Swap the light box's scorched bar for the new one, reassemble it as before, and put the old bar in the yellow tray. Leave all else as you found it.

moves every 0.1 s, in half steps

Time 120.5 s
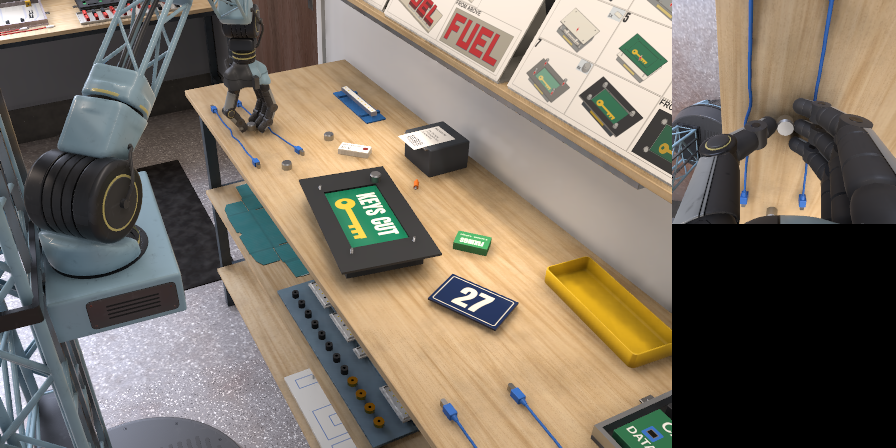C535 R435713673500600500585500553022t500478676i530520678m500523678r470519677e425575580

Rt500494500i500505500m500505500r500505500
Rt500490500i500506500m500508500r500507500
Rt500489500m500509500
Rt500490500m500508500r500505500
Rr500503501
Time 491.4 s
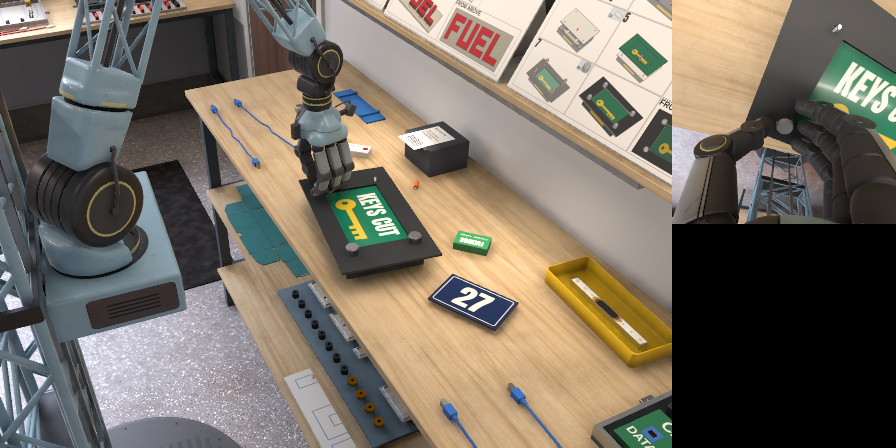C535 R484699575500600500569500428033t500473675i530524677m500529678r470523677e429539530

R498498499502404501500t500498501i500503501m500497500
R499500497500404500500
R499500497500404500500
R499500497500404500500
R499500497500404500500e527502471
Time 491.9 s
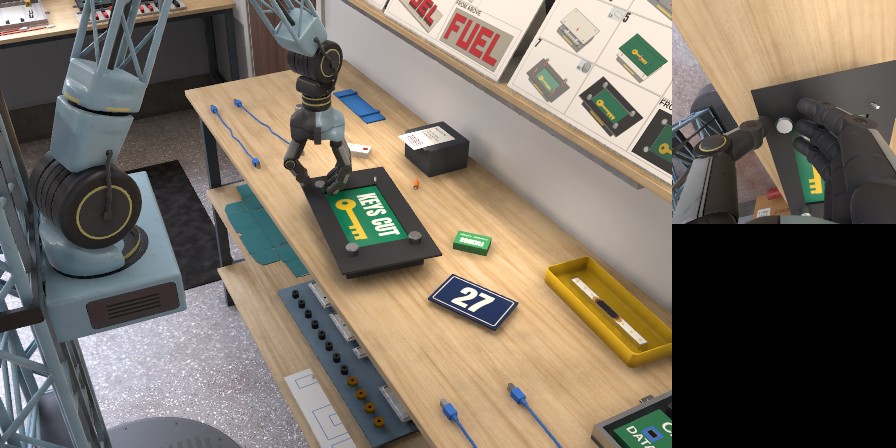C535 R483699574500600500599500511031t500472676i530526678m500526678r470525678e435538523

R498500499500404500500
R501500498500406500500
R501500498500406500500
R501500498500404500500
R501500498501404503500
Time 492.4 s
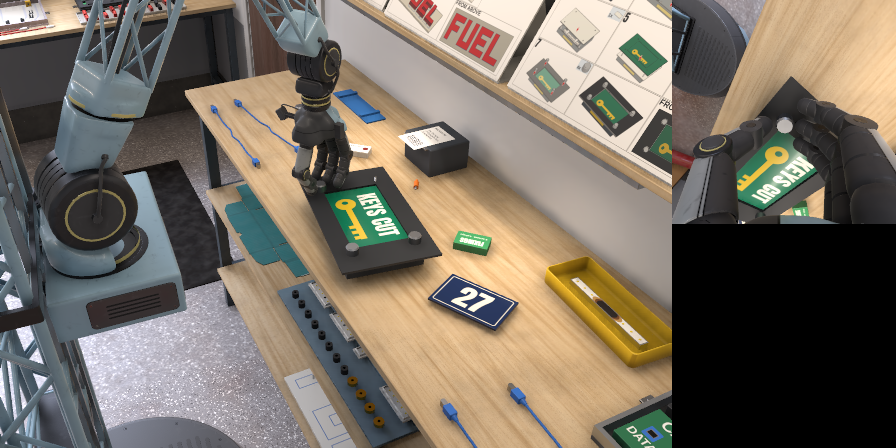C535 R483699574501600500560500580031t500472676i530526678m500526678r470525678e442539516

R501500498499404502500
R503500499500404500500
R502498501500404500500
R503500499500404500500
R503500499502404501500
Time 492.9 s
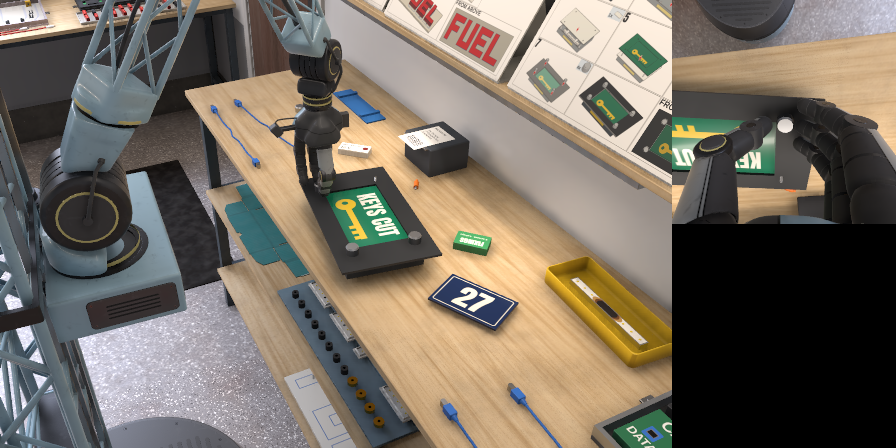C535 R484699574500600500464500593031t500472676i530526678m500526678r470525678e449541509

R501500498502406501500
R501500498500404500500
R502500501500402500500
R502500501500400500500
R502500501500400500500e542520462
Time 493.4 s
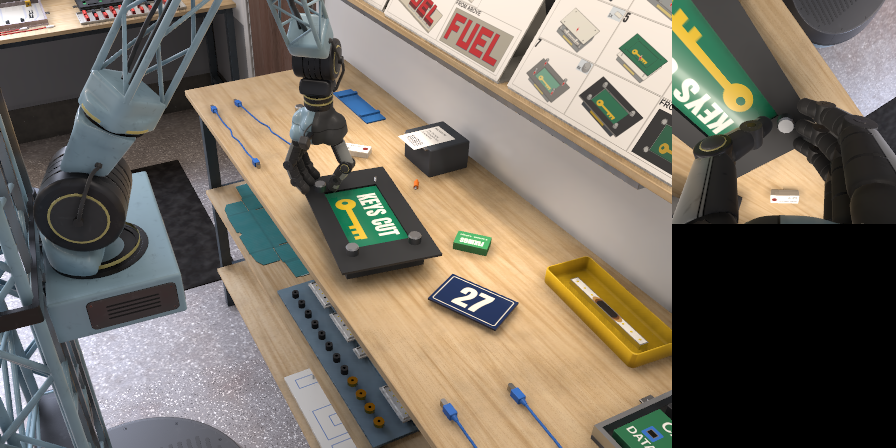C535 R484699574500600500403500526031t500472676i530526678m500526678r470525678e458544501

R499500502500400500500t500501500i500498500m500499500
R501500503500400500500t500505500i500495500m500495500r500497501
R499500502500400500500i500495500r500496501
R500500500502424501500t500505500i500494500m500495500
R500502500502464501500t500502500i500499500m500499500r500499500
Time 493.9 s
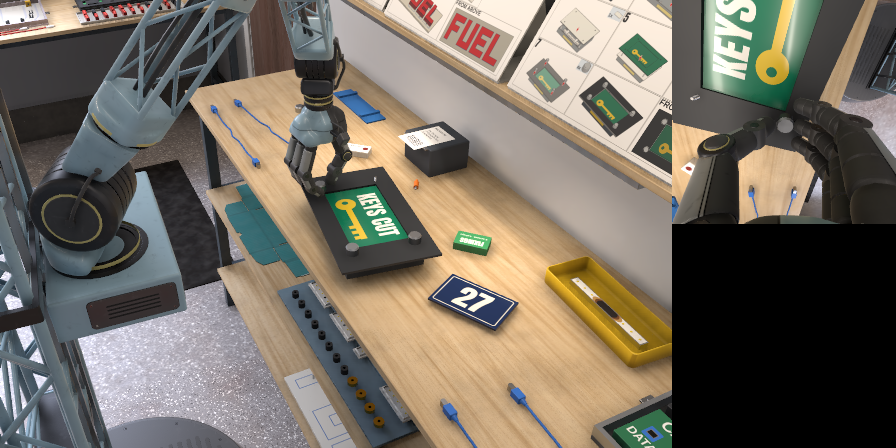C535 R484699575500600500414500450024t500476676i530521678m500524679r470522678e469550492

R500500500t500503499i500499499m500497499r500499499
Rt500506497i500498498m500495498r500497498
Rt500509496i500496498m500493498r500495498
R501500498500524500500
R501502498500564500500t500507498i500497500m500493498
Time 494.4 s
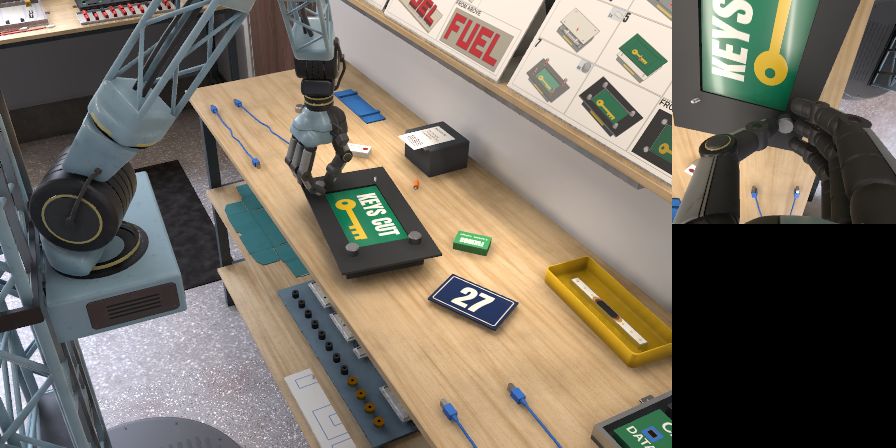C535 R484699574500600500412500452019t500481674i530517676m500523678r470518677e469550492

R500500500500590500500t500507498m500491497r500498499
R498500499500600500500i500498500r500498500
R498502499500602500500t500507498i500497499m500490497r500498500
R499502497498600499500t500505499i500498500
R498502499499600502500t500501501i500501501m500493499r500501501
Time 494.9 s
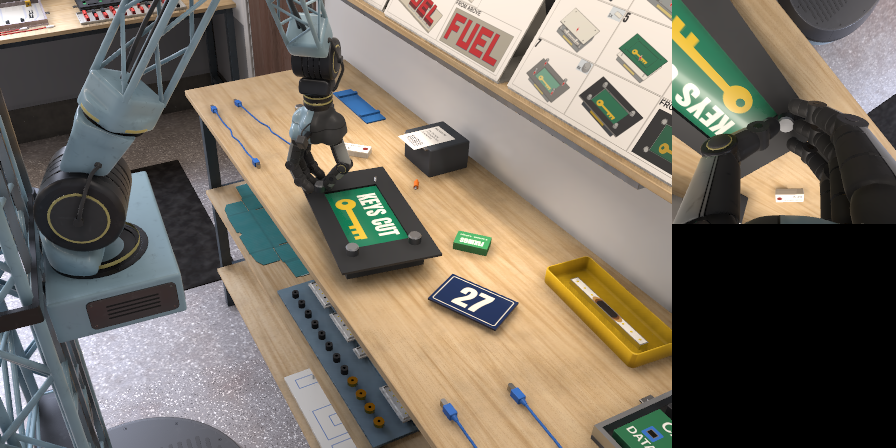C535 R484699574500600500413500549017t500482674i530514676m500523678r470516676e457544501

R498504499499600502500t500498501i500503501m500494499r500503501
R499504497500600500500m500495499
R498504499500600500500
R498504499500598500500
R500502500500596500500t500502500
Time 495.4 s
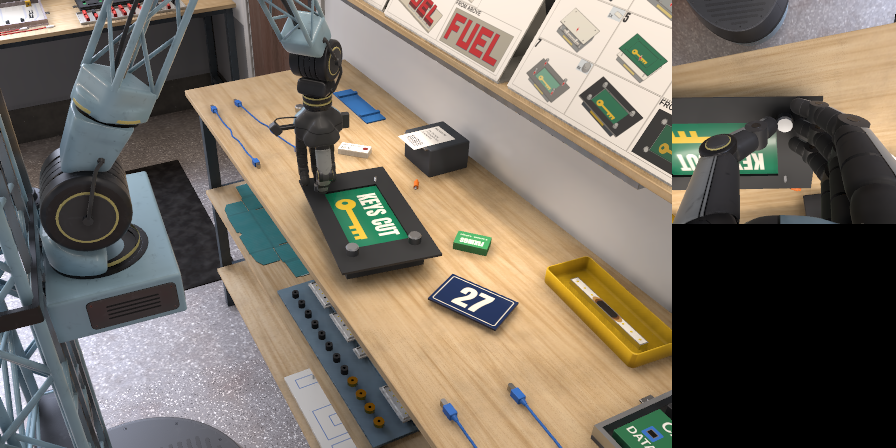C535 R484699574500600501488499599020t500479675i530517677m500522678r470518677e448540509

R498502499497596501500
R497502501499596502500
R500502500500596500500
R498502499500596500500t500504499m500496499
R497502501500594500500
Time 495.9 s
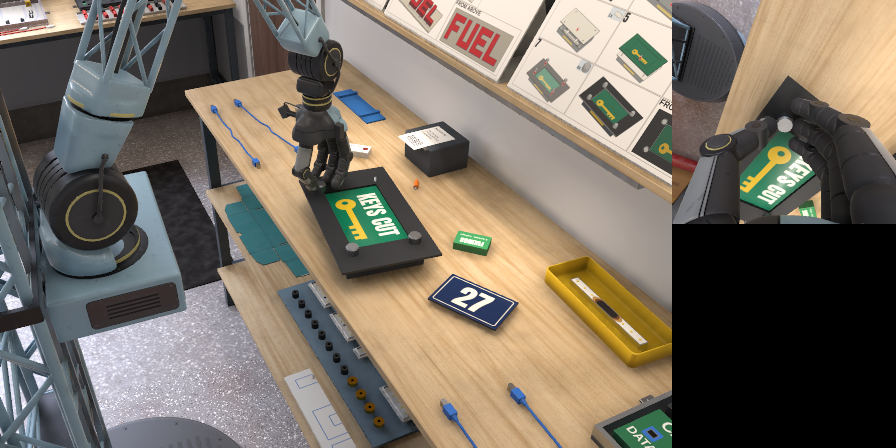C535 R483699574500600500571500570020t500479676i530517677m500522678r470518677e441539516

R499502502500594500500
R499504502500596500500t500503499
R499504502500596500500
R501502503499596502500e485500522
R501502503499596502500
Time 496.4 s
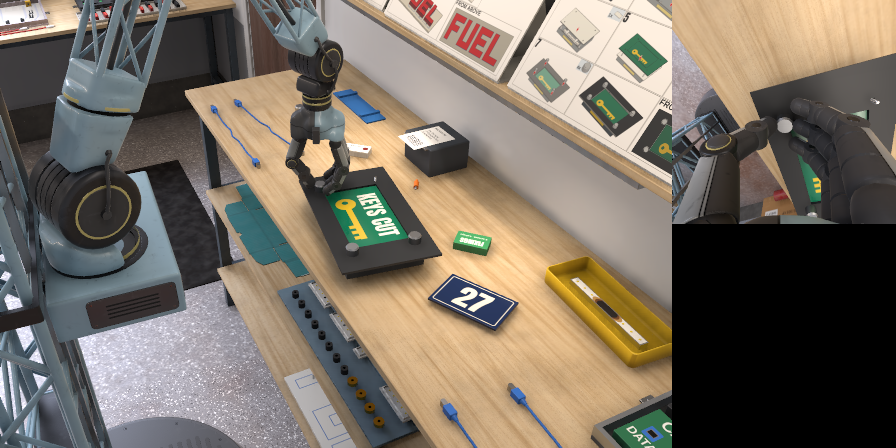C535 R483699575499600500599501487020t500479675i530517677m500522678r470518677e435538522

R501504503498596499500
R499504502498596499500
R500502500500596500500
R501502498500596500500t500504499i500499500m500494498r500499500
R501502498500596500500t500505498m500493498
